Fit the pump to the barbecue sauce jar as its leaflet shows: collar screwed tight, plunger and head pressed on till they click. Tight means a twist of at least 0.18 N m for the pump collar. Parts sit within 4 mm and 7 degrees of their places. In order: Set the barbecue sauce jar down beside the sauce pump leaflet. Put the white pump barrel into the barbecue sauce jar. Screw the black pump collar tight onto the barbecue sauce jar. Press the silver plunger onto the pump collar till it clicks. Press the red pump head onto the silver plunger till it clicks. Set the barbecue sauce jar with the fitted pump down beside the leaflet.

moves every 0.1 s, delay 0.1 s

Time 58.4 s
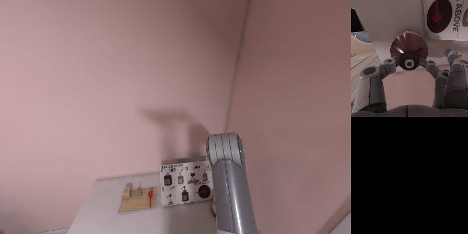C523 R583696384500600500531500595043t500465675i530595676m500532677r470606672e535561329

R498503501500553500500
R498503501500553501500e476514510
R498503501500553500500
R498503501500553500500
R498503501500553500500
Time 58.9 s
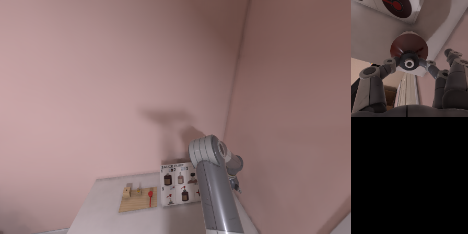C523 R583696384500600500597500523043t500465675i530595676m500532677r470606672e522567333

R498503501500553500500
R498503502500553500500
R498503502500553501500e476525511
R499503502500553501500
R499503502500553500500
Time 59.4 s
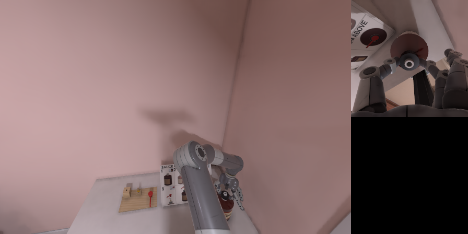C523 R583697384500600500570500428043t500465675i530595676m500532677r470606672e510579338

R499503502500553500500
R499503502500553500500
R499503502500553500500
R499503502501553500500
R499503502501553500500e484532506
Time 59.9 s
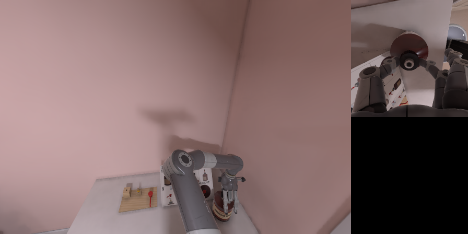C523 R582697384500600500475500403043t500465675i530595676m500532677r470606672e500593342

R499503501500553500500
R499503501500553500500
R500503501500549500500
R499503501500530501500
R499503501500511500500
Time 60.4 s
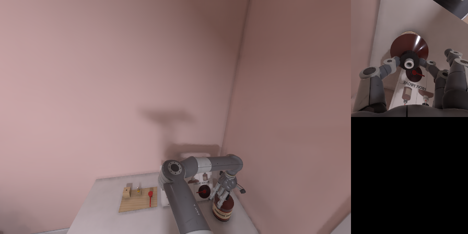C523 R583697384500600500410500457043t500465675i530595676m500532677r470606672e495607344

R499503501501502500500
hold
hold
R500500500
hold
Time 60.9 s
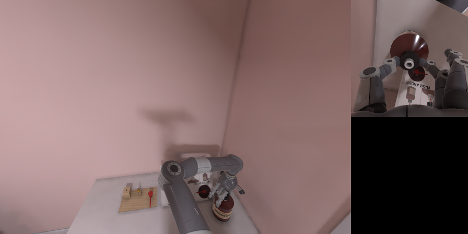C523 R582697384500600500409500458043t500465675i530595676m500532677r470606672e494607344

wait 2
Rt500519495m500470490r500502499
Rt500508498m500487497r500501500
Rt500499500m500500501
Rt500498500m500502500
Rt500497500m500503500r500499500
Rt500497500m500503500
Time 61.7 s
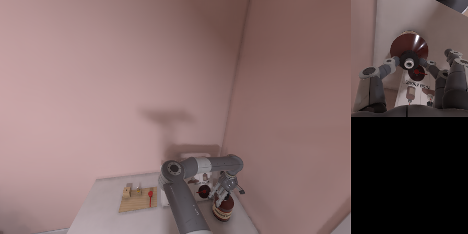C523 R582697384500600500409500458048t500463675i530595676m500534678r470606672e494607344

Rt500491500i500512494m500509500r500508494
Ri500517491r500516489
Rt500494500i500521487r500516489
Ri500518488r500518486
Ri500513490r500510492
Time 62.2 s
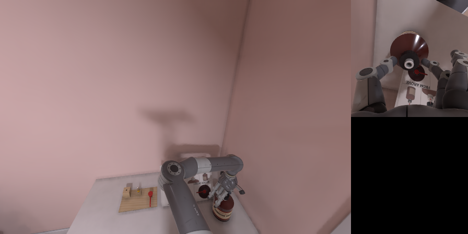C523 R582697384500600500409500458064t500455675i530613666m500543678r470615665e494607344

R501501500500494500500i500508493r500507494
R501503500499485500500i500503497r500503497
R501502500499471500500i500503497r500502498
R501501500500458500500i500503497
R500500500501452500500i500503497
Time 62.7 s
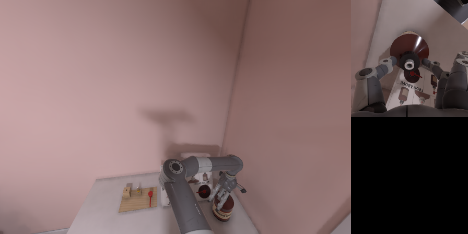C523 R583698383500600500428500430065t500455675i530620661m500543678r470624658e497601343

R499499499500450500500i500503497
R500499499500450500500i500506494
R500500500500450500500e514476495
R500500500500450500500
R500500500500450500500
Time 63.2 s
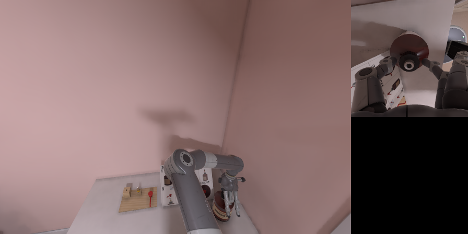C523 R582698383500600500518500402065t500455675i530619662m500543678r470624657e505586340

R500499500500450500500
R500499500500451500500
R500499500500450500500e518480492
R500500500500450500500
R500500500500450500500
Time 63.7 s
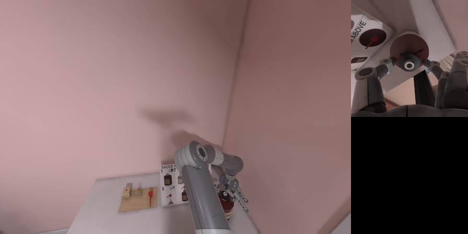C523 R583698383500600500592500461065t500455675i530619662m500543678r470624657e516573336

R500499500500450500500i500503497
R500500499500451500500
R500500499500451500500i500506495
R500500500500450500500e520488493
R500499500500450501500
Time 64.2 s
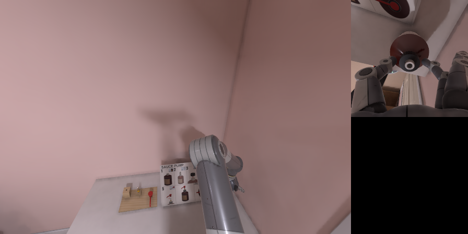C523 R583698383500600500584500554065t500455675i530619662m500543678r470624657e528564331

R500500500500451501500
R501500500500451500500
R500499500500450500500
R499499500500450500500e517494493
R500500500500451500500
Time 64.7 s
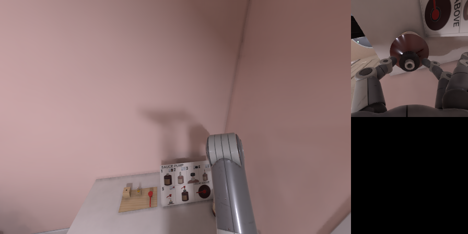C523 R582698384500600500501500600065t500455675i530625657m500543678r470624657e540559327

R500501499500451500500
R501500500500450500500
R501500500500450500500
R500500500500451500500
R500499500500451500500e515497495
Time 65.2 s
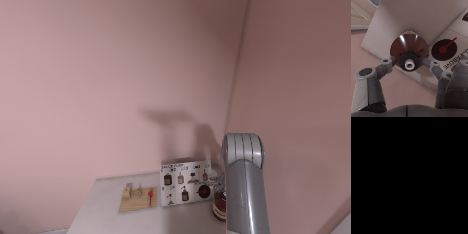C523 R583698383500600500418500557065t500455675i530625657m500543678r470624657e551557323

R500499500500450500500
R500500500500450500500
R500501500500451500500
R500500500500452501500
R500500499500462500500
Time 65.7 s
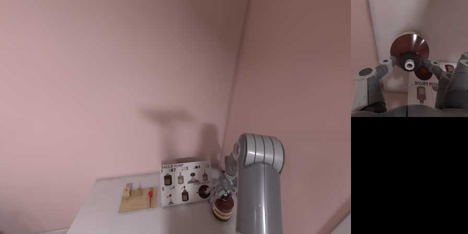C523 R582698384500600500407500463065t500455675i530625657m500543678r470624657e561557320

R500500499500475500500
R499500500500488500500
R499500500500497500500
hold
Rt500502500m500498500
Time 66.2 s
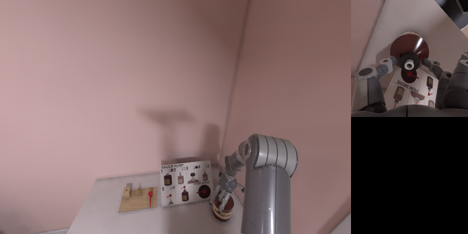C523 R582698383500600500424500435065t500455675i530625657m500543678r470624657e563556319

Rt500510500m500490500
Rt500504500i500499500m500493499r500499501
Rt500501500i500500499m500499500r500501500
Rt500504500i500501499m500496500
hold
hold
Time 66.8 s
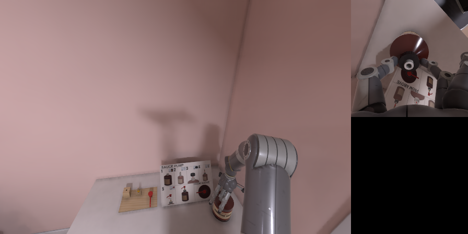C523 R582698383500600500424500435053t500460675i530625656m500536678r470625657e563556319

Rt500501500m500499500
Rt500508499i500496504m500486497r500499501
R500500500t500517496i500493506m500474492r500495504
Rt500523493i500493506m500466487r500491507
Rt500520494i500492506m500470489r500491507
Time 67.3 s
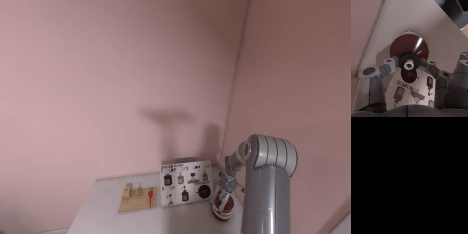C523 R582698383500600500424500435045t500463675i530620661m500532677r470619662e563556319

Ri500492506m500471491r500492506
Rt500517496i500492506m500474492r500492505
Rt500516496i500492505m500475493r500492505
R500500500500501500500t500517496i500492505m500475492r500492505
R500500500500517500500t500522494i500492505m500467488r500492505e491500503
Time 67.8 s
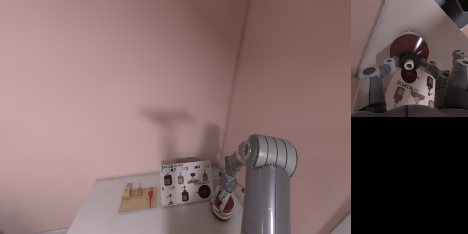C523 R582698383500600500424500435045t500464675i530608669m500533677r470607670e563557319

R500500500500538500500t500523493i500492505m500465487r500492505
R500500500500549500500i500492504r500493503
R500500500500551500500r500496502
R500500500500550500500
R500500500500550500500i500496502r500496501
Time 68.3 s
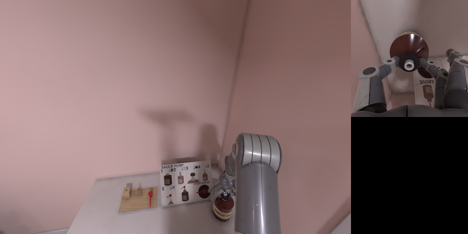C523 R582698383500600500402500518045t500464675i530598675m500532677r470598675e554557322

R500500500500550500500e479503507
R500500500500550500500
R500500500500550500500
R500500499499550500500
R500500499499550500500
